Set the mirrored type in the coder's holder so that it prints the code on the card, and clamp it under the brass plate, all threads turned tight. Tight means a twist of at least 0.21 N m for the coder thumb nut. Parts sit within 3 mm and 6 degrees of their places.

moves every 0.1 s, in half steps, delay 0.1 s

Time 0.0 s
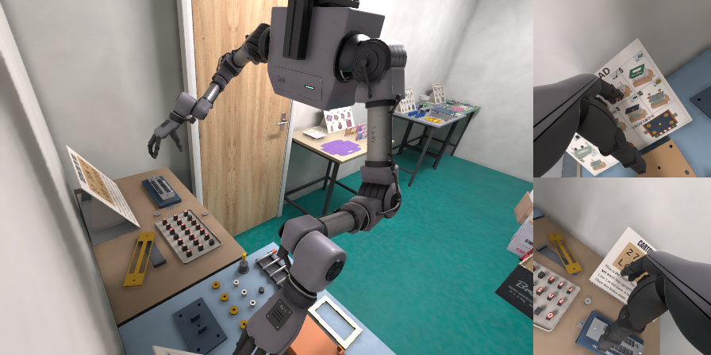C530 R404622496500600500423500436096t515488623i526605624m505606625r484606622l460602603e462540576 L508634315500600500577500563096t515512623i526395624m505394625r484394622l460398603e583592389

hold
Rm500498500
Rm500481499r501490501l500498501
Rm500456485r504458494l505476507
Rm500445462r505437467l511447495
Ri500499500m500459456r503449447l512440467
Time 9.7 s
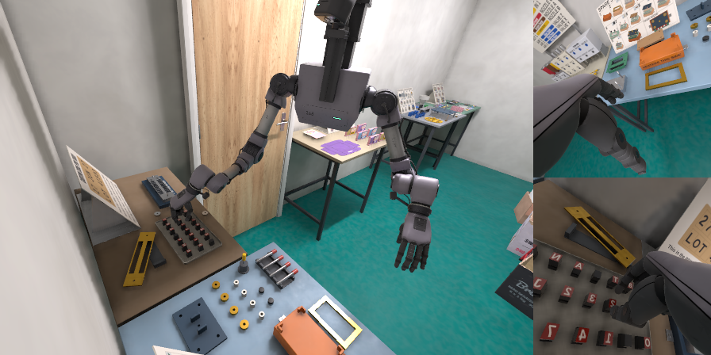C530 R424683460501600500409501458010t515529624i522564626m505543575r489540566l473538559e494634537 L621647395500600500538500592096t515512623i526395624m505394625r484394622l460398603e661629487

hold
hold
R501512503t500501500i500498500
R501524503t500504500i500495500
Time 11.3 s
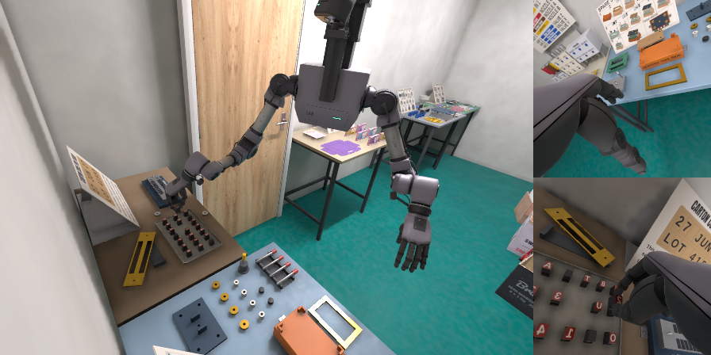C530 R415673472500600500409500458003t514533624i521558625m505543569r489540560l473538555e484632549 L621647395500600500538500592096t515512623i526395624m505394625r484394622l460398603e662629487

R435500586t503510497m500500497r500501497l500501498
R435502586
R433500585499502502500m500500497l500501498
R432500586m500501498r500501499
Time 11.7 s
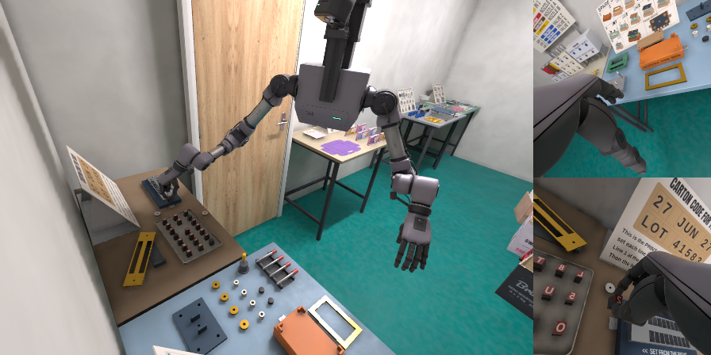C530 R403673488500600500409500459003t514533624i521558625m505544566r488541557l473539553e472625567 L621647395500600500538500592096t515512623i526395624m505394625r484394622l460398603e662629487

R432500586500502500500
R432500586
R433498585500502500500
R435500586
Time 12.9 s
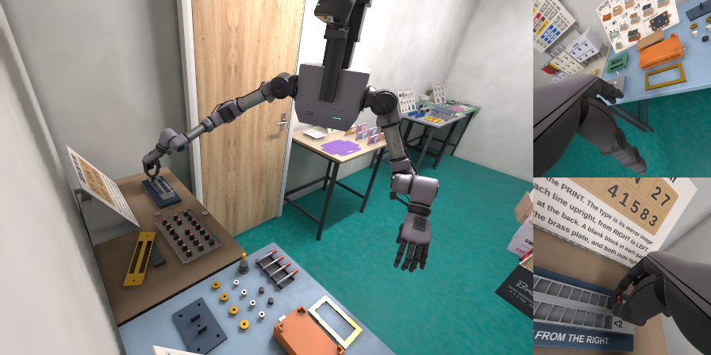C530 R364677537500600498407499462003t515533624i521559625m505544563r488542556l472540551e455602584 L621647396500600500538500592096t515512623i526395624m505394625r484394622l460398603e661629487

hold
hold
R492502498503502499500
R486502497504502497500
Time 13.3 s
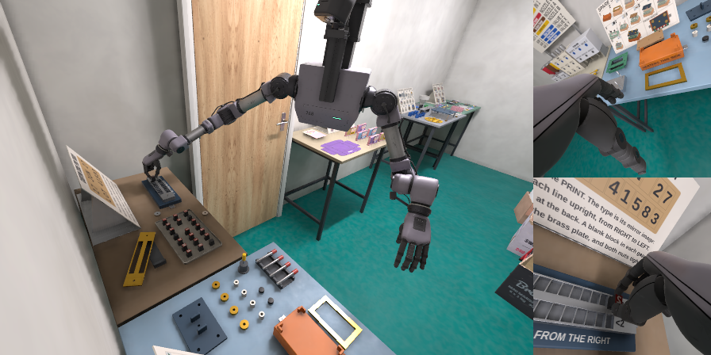C530 R364678537499600499407499462003t515533624i521559625m505544563r488542556l472540551e456603583 L621647396500600500538500592096t515512623i526395624m505394625r484394622l460398603e661629487

R488502496
R496504500
R500510500
R500512500
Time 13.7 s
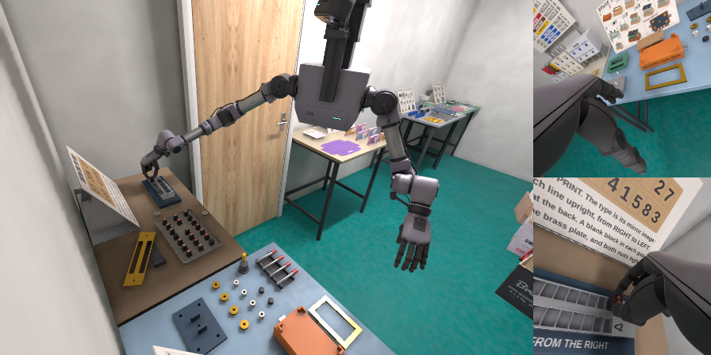C530 R362679537501600500407501463003t515533624i521559625m505544563r488542556l472540551e455605579 L621647395500600500538500592096t515512623i526395624m505394625r484394622l460398603e661629487

R501510498
R500504500
hold
hold
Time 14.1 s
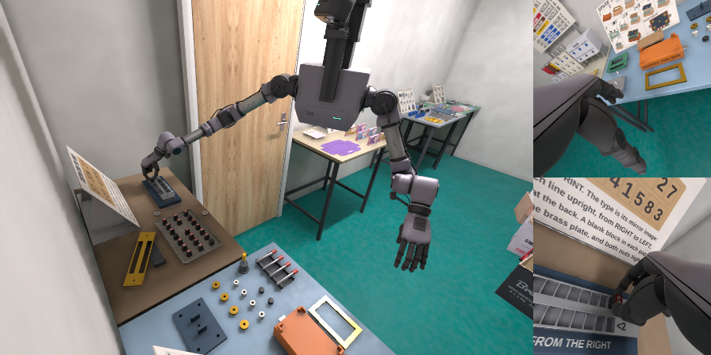C530 R363681537501600500407501463003t515533624i521559625m505544563r488542556l472540551e456606577 L621647396500600500538500592096t515512623i526395624m505394625r484394622l460398603e661629487

hold
R500504500t502507498i499493498r500501500
R500510500t501502499i500498499
Rt500499500i500501500r500499500
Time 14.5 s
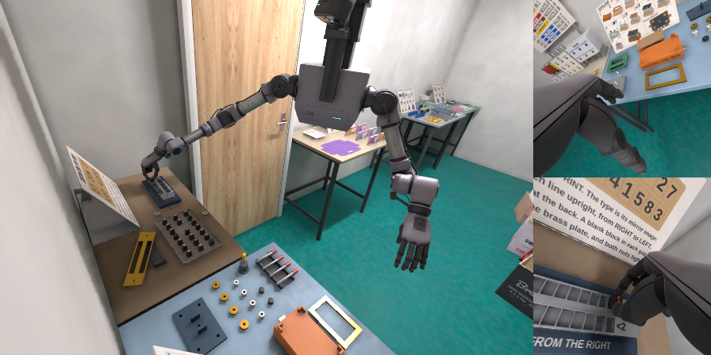C530 R362681537500600500407501463004t515533624i521559625m505544563r488542556l472540551e456606577 L621647396500600500538500592096t515512623i526395624m505394625r484394622l460398603e661629487

Rr500499500
Rt500499500i500501500
Ri500501500
Rt500498500i500502500
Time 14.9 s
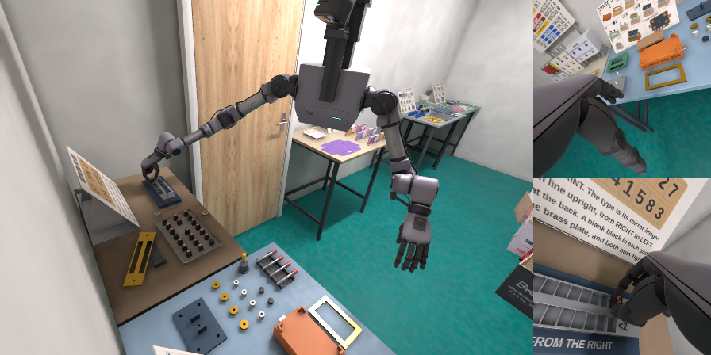C530 R362682537501600500407501463006t515532624i522560625m505544563r488542556l472540551e456607576 L621647396500600500538500592096t515512623i526395624m505394625r484394622l460398603e661629487

R501496498
R510478489i500502500m500500502r500500502l500499501
R524462476m500499506r500499505l500499504
R548472455i500501500m500498507r500499505l500499504
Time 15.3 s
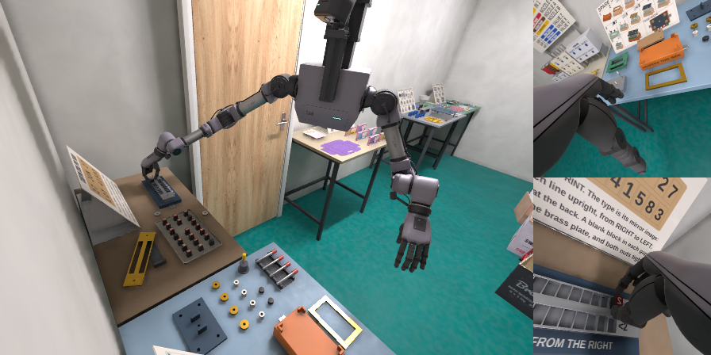C530 R363680536500600500407501463009t515530624i522562625m505544564r488542556l472539551e456606578 L621647395500600500538500592096t515512623i526395624m505394625r484394622l460398603e661629487

R568490434i500501500m500499507r500499506l500499505
R578500424498498499500m500500505r500499505l500499504
R576500423l500499504
R576500424500498500500m500501502r500500502
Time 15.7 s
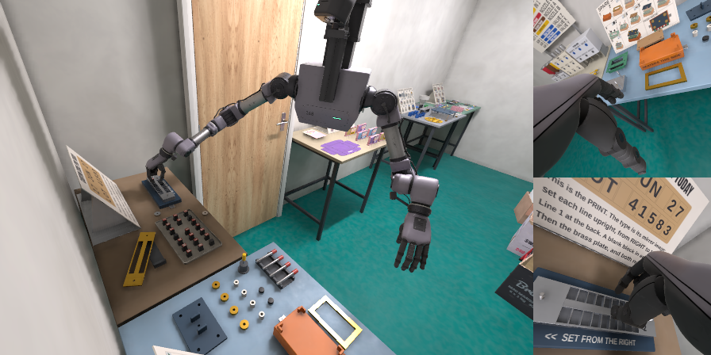C530 R376676523500600500407500463009t515530624i522564625m505543572r489540564l473538557e459606585 L621647395500600500538500592096t515512623i526395624m505394625r484394622l460398603e661629487

R576500423500498500500
R578502424
R576502424
R576500423500498500500
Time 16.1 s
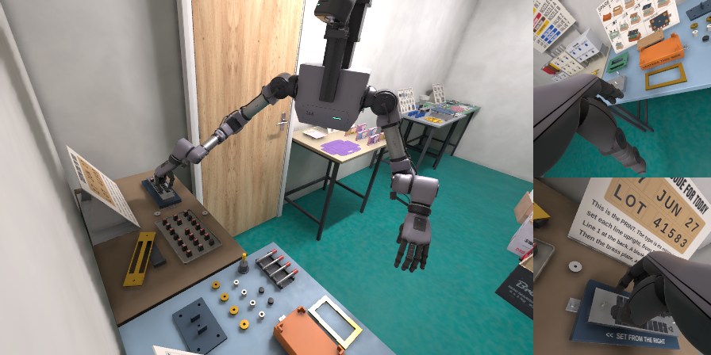C530 R390676509500600500408500462009t515530624i522564625m505544574r489540566l473537559e466616580 L621647395500600500538500592096t515512623i526395624m505394625r484394622l460398603e661629487

R579500422
R578500424501498498500
R578502424
R576500423498498499500
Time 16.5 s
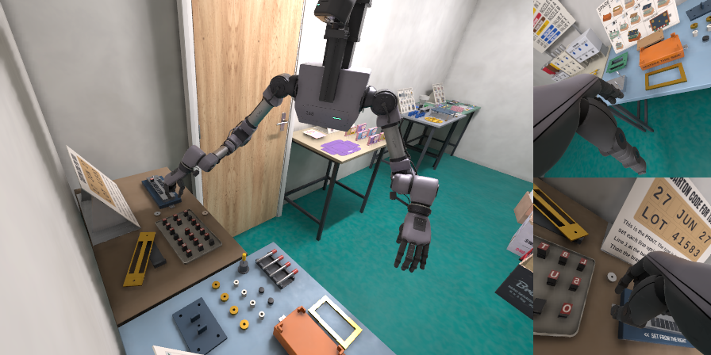C530 R409676490500600501408500461009t515530624i522564625m505544574r489540566l473537560e478628569 L621647396500600500538500592096t515512623i526395624m505394625r484394622l460398603e661629487

R576500424498496499500
R577502425
R578502424500498500500
R579502422
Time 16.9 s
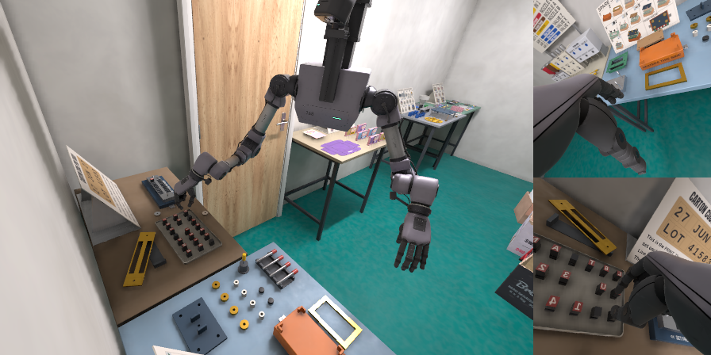C530 R425676474500600500409500459009t515530624i522564625m505544574r489540566l473537560e492636553 L621647396500600500538500592096t515512623i526395624m505394625r484394622l460398603e661629487

R576502423
R567516431500498500500
R558530445
R535540467
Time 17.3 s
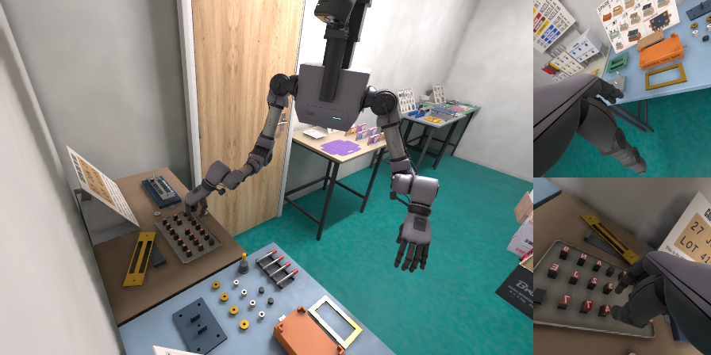C530 R439677460500600500409500459009t515530624i522564625m505544574r489540566l473537560e507638537 L621647395500600500538500592096t515512623i526395624m505394625r484394622l460398603e661629487

R514538487
R501522498
hold
hold
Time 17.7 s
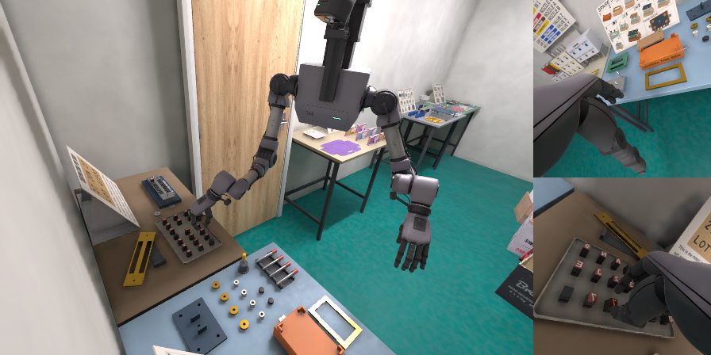C530 R446684454500600500409500458009t515530624i522564625m505544574r489540566l473537560e511638534 L621647395500600500538500592096t515512623i526395624m505394625r484394622l460398603e661629487

hold
R499514502500498500500t501501500i500499500
R500524504500496500500t501504500i500496500
R500522504500496500500
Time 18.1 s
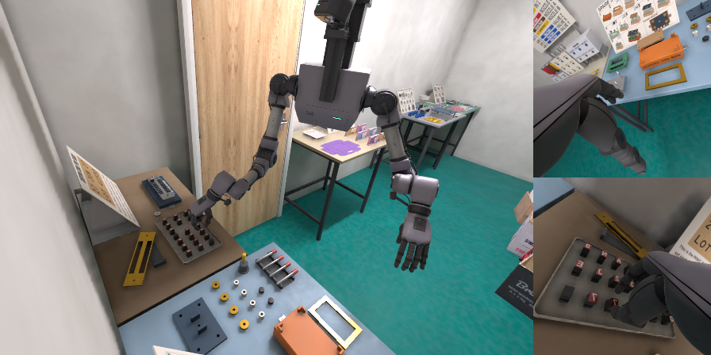C530 R446685454500600500410500457009t515530624i522564625m505544574r489540566l473537560e511638534 L621647395500600500538500592096t515512623i526395624m505394625r484394622l460398603e661629487

R500510500t500503500i500496500
Rt500499500i500499500
R500496500t500503499i500496498m500500499l500500499
R500472500t501508498i500492497m500500497r500500497l500500497
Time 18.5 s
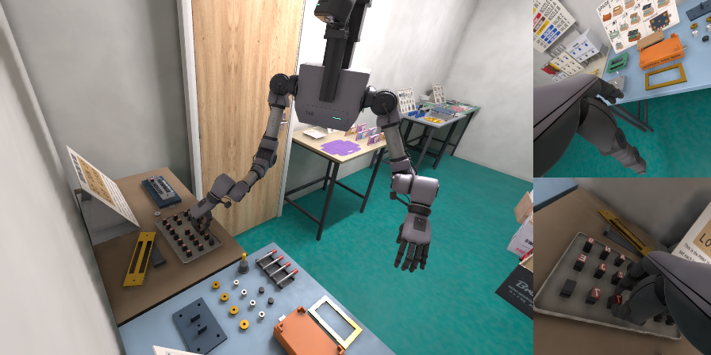C530 R446688454500600500410500456005t515532624i522560626m505544574r489540566l473537560e511638535 L621647396500600500538500592096t515512623i526395624m505394625r484394622l460398603e661629487

R496446503t501510497i499492497
R480430517m500500497r500500497l500500497
R463432537m500500497r500500497l500500498
R443456558500502500500m500500497l500500498
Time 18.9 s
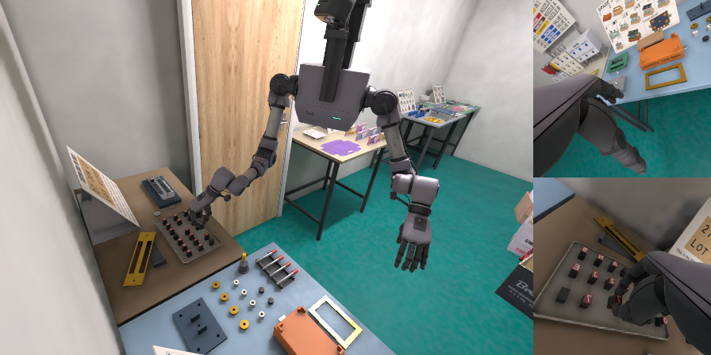C530 R444679455500600500410500456003t515534624i522559625m505544571r489540563l473537556e509638536 L621647395500600500538500592096t515512623i526395624m505394625r484394622l460398603e662629487

R429482571i499492497m500500497r500500497l500500498
R423498579m500500497r500501497l500501498
R421500578500502500500
R421500578m500500497r500501498l500501498
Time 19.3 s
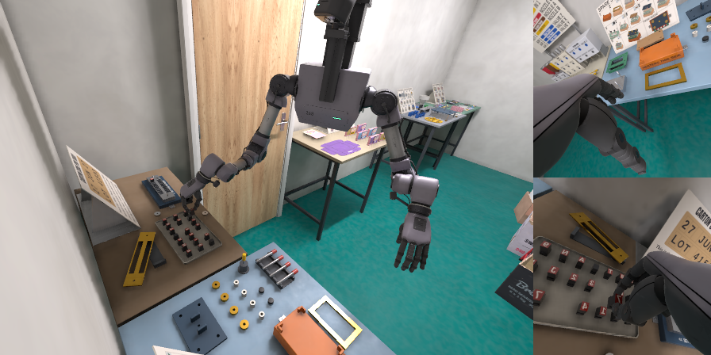C530 R431673469500600500410500457003t514534623i522559625m505544567r489540559l473538554e496637549 L621647396500600500538500592096t515512623i526395624m505394625r484394622l460398603e662629487

R422500576500502500500
R423500579500502500500
R421498578t502508498m500501498r500501499l500501499
R421498578500502500500
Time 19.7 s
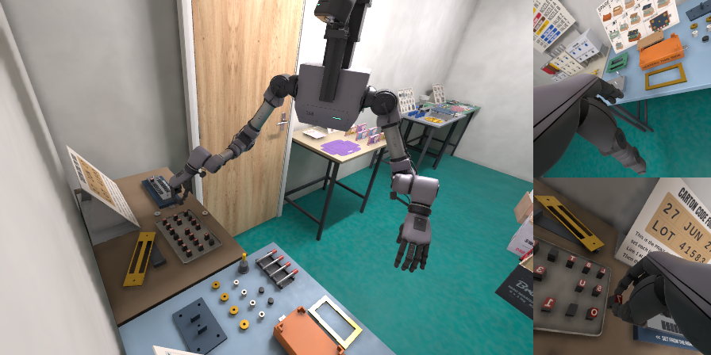C530 R414673486500600499409500458003t514534623i522559625m505544564r488541557l473539552e480630567 L621647395500600500538500592096t515512623i526395624m505394625r484394622l460398603e662629487

R421500578
R423500579499502502500
R422500581
R421500578500502500500
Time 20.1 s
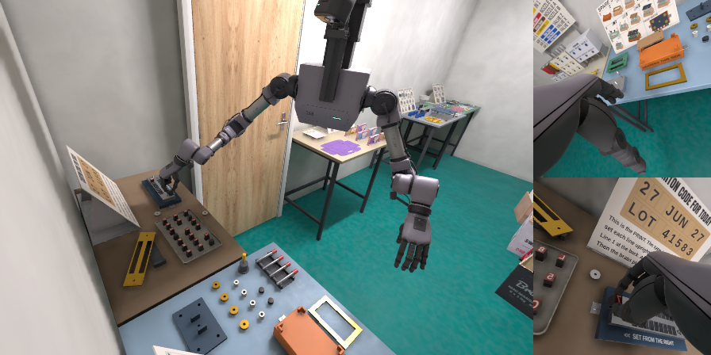C530 R397673503500600499409500459004t515534624i522559625m505545563r488542556l472539551e467616581 L621647395500600500538500592096t515512623i526395624m505394625r484394622l460398603e662629487

R421500578500504500500
R422498576
R424500577
R428504573500502500500
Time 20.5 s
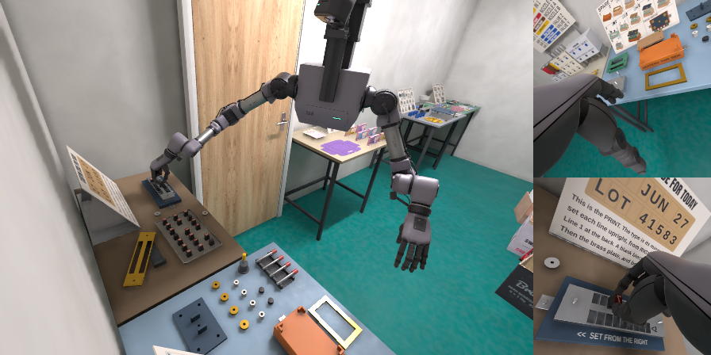C530 R382673518500600499408500461004t515534624i522559625m505545563r488542556l472539551e458604588 L621647395500600500538500592096t515512623i526395624m505394625r484394622l460398603e662629487

R434510565
R458522541
R481532519
R498524504
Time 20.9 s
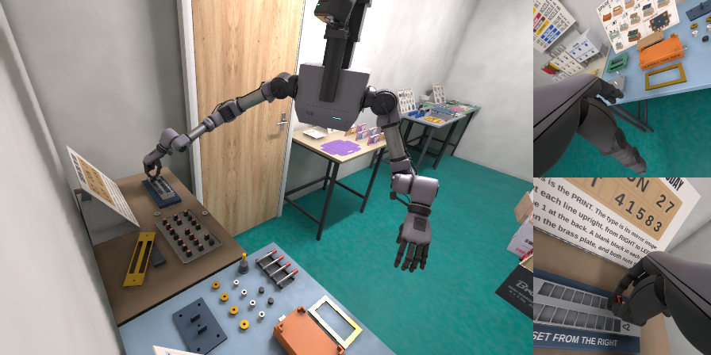C530 R367675533500600499408500461004t515534624i522559625m505545563r488542556l472539551e456602585 L621647396500600500538500592096t515512623i526395624m505394625r484394622l460398603e662629487

hold
hold
R494500499501502503500
R491502500500504504500
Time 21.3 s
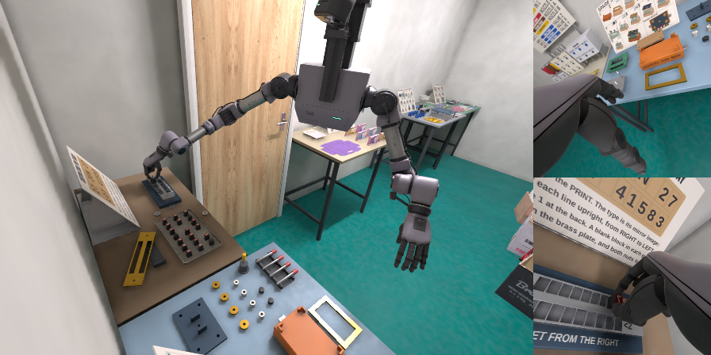C530 R367678534500600499408500461004t515534624i522559625m505545563r488542556l472539551e456604583 L621647396500600500538500592096t515512623i526395624m505394625r484394622l460398603e661629487

R491502500
R495502502t503508498i499492498r500501499l500501500
R498508499
R503512499
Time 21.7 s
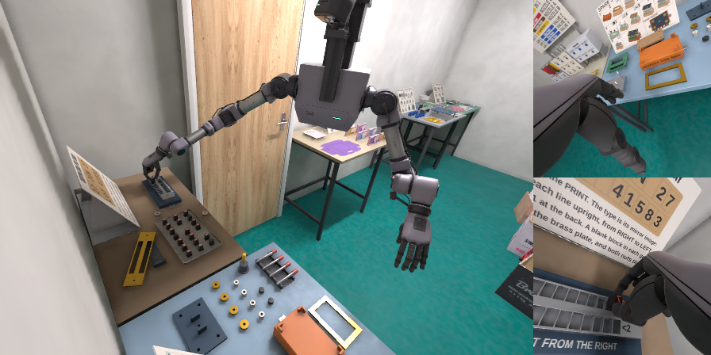C530 R365679534498600499407498463004t515534624i522559625m505545563r488542556l472540551e457605581 L621647396500600500538500592096t515512623i526395624m505394625r484394622l460398603e661629487

R502510501
R500504500
hold
hold
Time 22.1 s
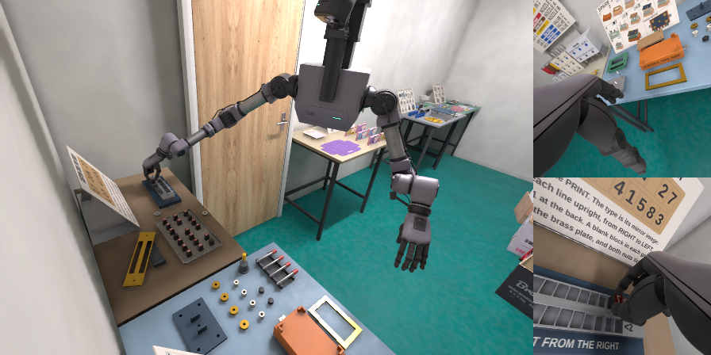C530 R365680534498600499407498463004t515534624i522559625m505545563r488543555l472540551e457607580 L621647395500600500538500592096t515512623i526395624m505394625r484394622l460398603e661629487

R500506500t501506499i499494498
R500510500t501502499i500498499
Rt500499500i500501500
hold
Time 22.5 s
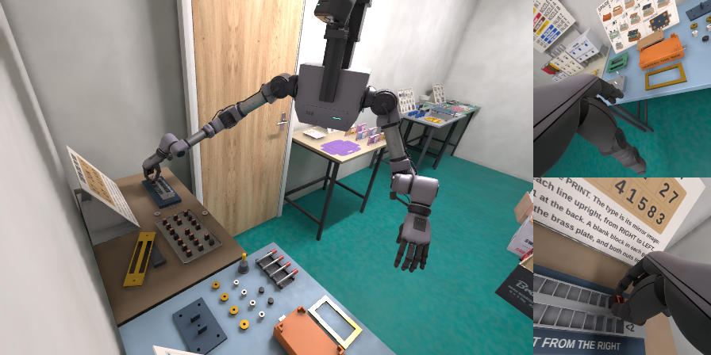C530 R365681534498600499407498463004t515533624i522560625m505545563r488543555l472540551e458607579 L621647396500600500538500592096t515512623i526395624m505394625r484394622l460398603e661629487

Rt500499500i500501500
Rt500499500i500501500
Rt500498500i500502500
R501496498
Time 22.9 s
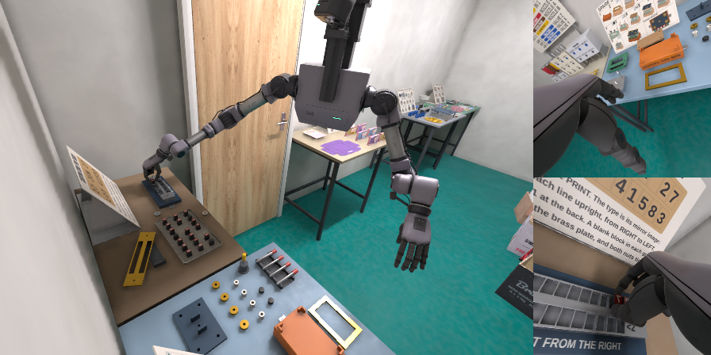C530 R365682534498600499407498463007t515532624i522561625m505545563r488543555l472540551e458607579 L621647395500600500538500592096t515512623i526395624m505394625r484394622l460398603e661629487

R511480488i500502500m500499504r500499503l500499503
R526464475m500498507r500499505l501498505
R552470453t500499500m500498507r500499505l501498506
R574488432501498498500m500500506r500499505
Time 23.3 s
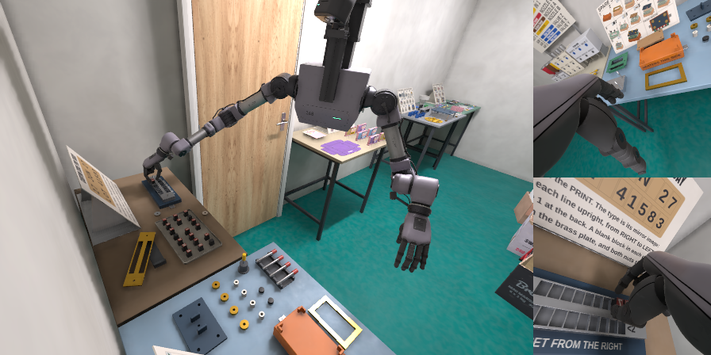C530 R368678531498600499407498463009t515530624i522564625m505544566r488542558l473539554e457605583 L621647395500600500538500592096t515512623i526395624m505394625r484394622l460398603e661629487

R583502424m500501505r500499505l500499503
R585502420501496498500r500499504
R582500421m500500502r500499503
R581500423l500500501
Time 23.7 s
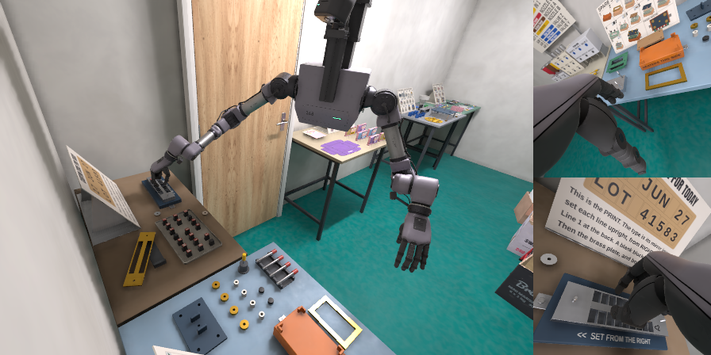C530 R384676516498600500408498462009t515529624i522564626m505544573r489541564l473537559e462610585 L621647395500600500538500592096t515512623i526395624m505394625r484394622l460398603e661629487

R584500422498498499500
R584502422499496497500
R584500422
R581500423501498498500
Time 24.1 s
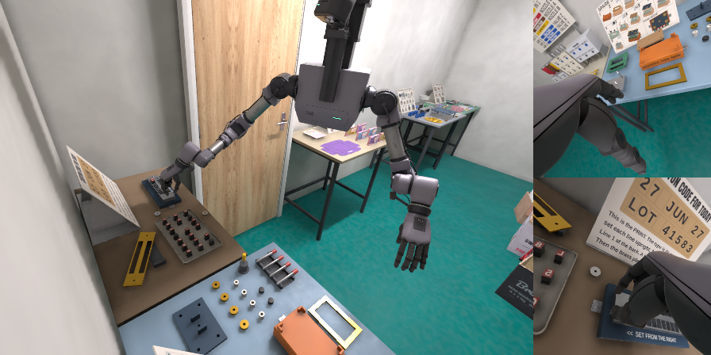C530 R399676501499600499408498461009t515529624i522564626m505543574r489540566l473537559e472622577 L621647396500600500538500592096t515512623i526395624m505394625r484394622l460398603e661629487

R581500423
R578504424501496498500
R572518431
R558536445
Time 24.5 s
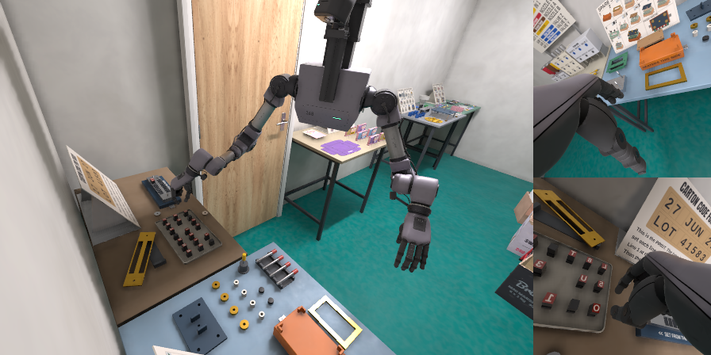C530 R419676483500600500409500459009t515529624i522564626m505543574r489540566l473537560e485633563 L621647396500600500538500592096t515512623i526395624m505394625r484394622l460398603e661629487

R536544469
R513540489
R500524500
hold
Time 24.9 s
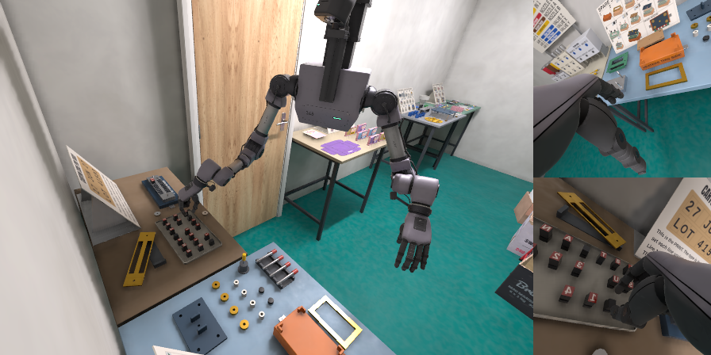C530 R427684475500600500409500458009t515529624i522564626m505543574r489540566l473537560e495637554 L621647395500600500538500592096t515512623i526395624m505394625r484394622l460398603e661629487

hold
hold
R499512502i500499500
R501524503t500504500i500495500
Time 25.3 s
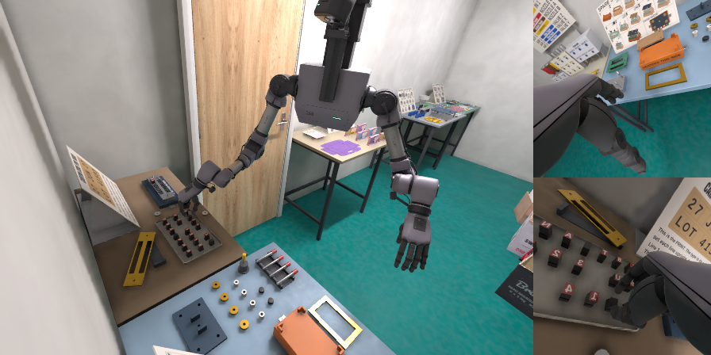C530 R427685475500600500409500458009t515529624i522564626m505543574r489540566l473537560e495637554 L621647396500600500538500592096t515512623i526395624m505394625r484394622l460398603e661629487

R502522501
R502510501i499495500
Rt500499501i500499500
R500498500t501503499i500496498m500500499l500500499
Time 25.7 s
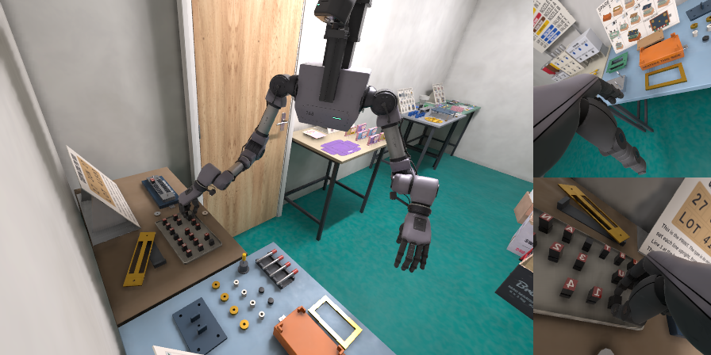C530 R427689476500600500409500458005t515532624i522560626m505543574r489540566l473537560e496637553 L621647395500600500538500592096t515512623i526395624m505394625r484394622l460398603e661629487

R500476500t501508498i499492497m500500497r500500497l500500498
R497448501t501510497i499491497l500500497
R486430513m500500497r500500497
R472430528i499491497m500500497r500500497l500500498
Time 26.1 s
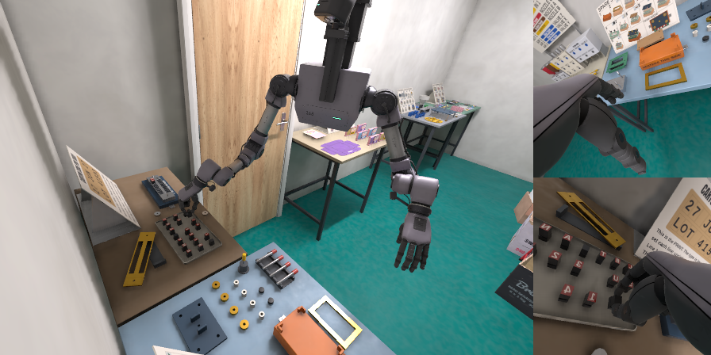C530 R427682476500600500409500458003t514533624i521558625m505544571r489540563l473537557e495637554 L621647395500600500538500592096t515512623i526395624m505394625r484394622l460398603e661629487

R451452547500500500500t502509498m500500497l500500498
R432476561m500500497r500500497l500500498
R425492569500502500500
R424498573m500500497r500501497l500501498
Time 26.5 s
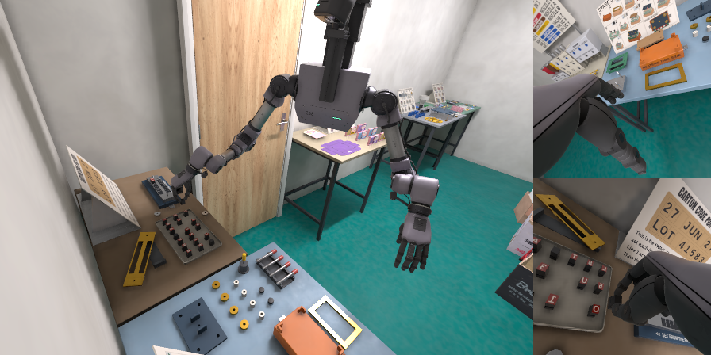C530 R415673486500600500409500458003t514533624i521558625m505544568r489540560l473537555e483631565 L621647395500600500538500592096t515512623i526395624m505394625r484394622l460398603e662629487

R424500573500502500500
R425500571m500500497r500501498l500501498
R422500572500502500500
R421498574m500501498r500501499l500501498
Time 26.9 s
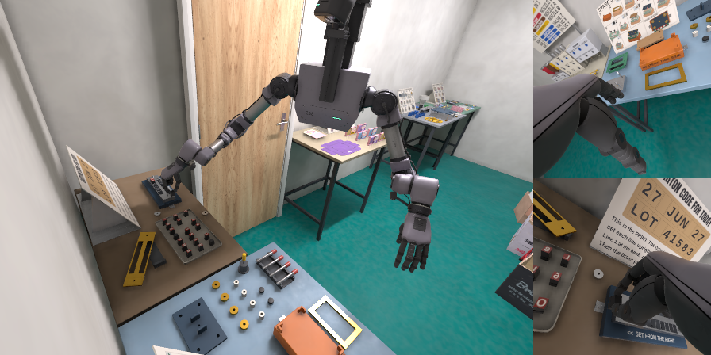C530 R402673500500600500409500459003t514533624i521558625m505544565r488541557l473538553e469620579 L621647395500600500538500592096t515512623i526395624m505394625r484394622l460398603e662629487

R425498571499502502500
R424500573
R427500570500502500500
R425500569500502500500
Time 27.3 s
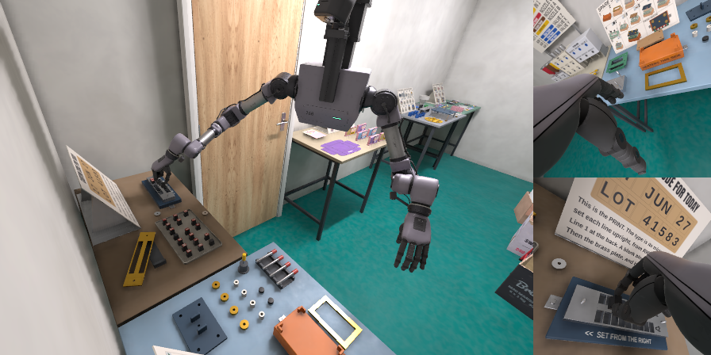C530 R383673517500600500408500460004t514533624i521558625m505545563r488542557l472539551e460607587 L621647396500600500538500592096t515512623i526395624m505394625r484394622l460398603e662629487

R431510563499502502500
R445520553499502502500
R471528530
R490528511
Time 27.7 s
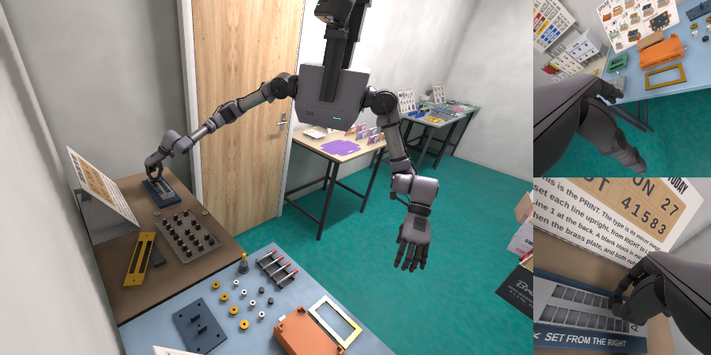C530 R370676530500600499408499462004t514533624i521558625m505545563r488542557l472539551e457603586 L621647396500600500538500592096t515512623i526395624m505394625r484394622l460398603e662629487

R500520500
R501510498
hold
hold
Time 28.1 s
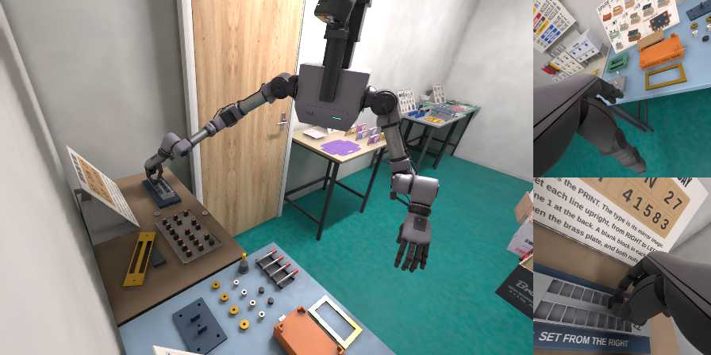C530 R369679530499600499408499462004t514533624i521558625m505545563r488542557l472539551e458606583 L621647396500600500538500592096t515512623i526395624m505394625r484394622l460398603e661629487

R493500501500502500500t503509497r500501499l500501500
R486500502
R488500501
R496504500
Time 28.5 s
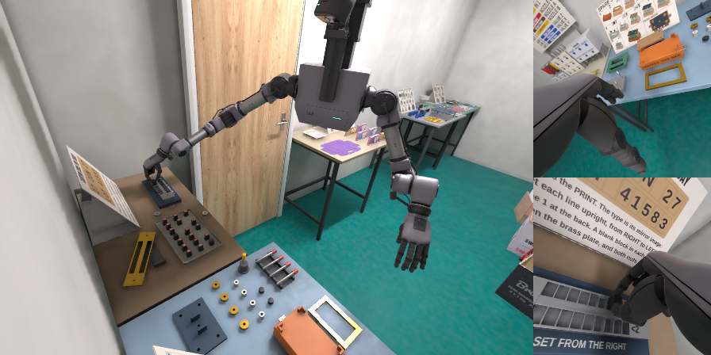C530 R367679530499600499407499463004t515533624i521558625m505545563r488543556l472540551e457606581 L621647395500600500538500592096t515512623i526395624m505394625r484394622l460398603e661629487

R500510500
R500512500
R500508500
hold
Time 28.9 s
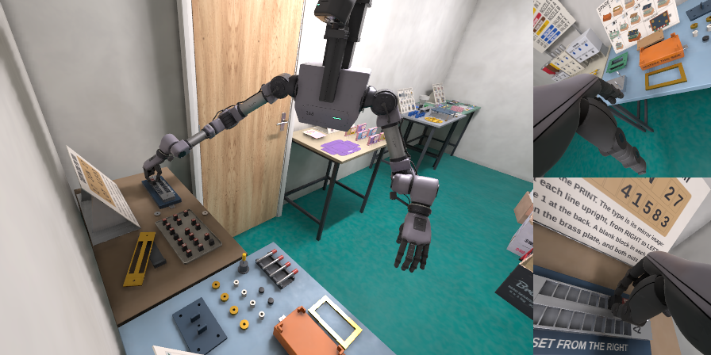C530 R367681530500600499407499462004t515533624i521558625m505545563r488543556l472540551e458608579 L621647395500600500538500592096t515512623i526395624m505394625r484394622l460398603e661629487

hold
R500506500t502507498i500493498
R500510500t501502499i500498499
Rt500499500i500501500
